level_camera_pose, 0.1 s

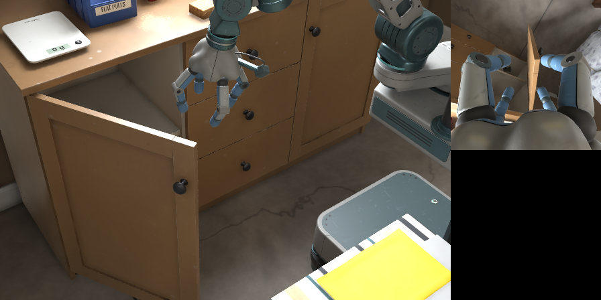R -24 744 995, -17 98 7, -92 -13 -36, 84, tips 0 -51 158, 52 0 157, 0 52 158, -52 0 158. Camera 1615, 1 66 75, 100 -2 0
R494686499483598507408487464084t500500500i500500500m500500500r500500500

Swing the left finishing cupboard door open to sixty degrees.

R499684500484598507407488464084m500501500
